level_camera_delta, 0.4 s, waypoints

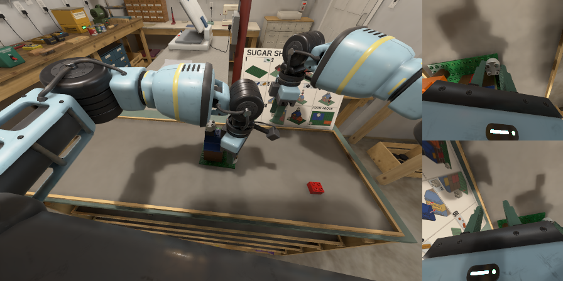R 232 324 412, 0 100 0, -15 0 -99, 45. L 71 381 266, -1 100 0, -52 -1 -85, 30. Base. Head 10 49. Camera 441, 0 75 66, 100 0 0

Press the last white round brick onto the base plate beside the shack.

R500500500500500500500 L498518502500500500470 B500500500
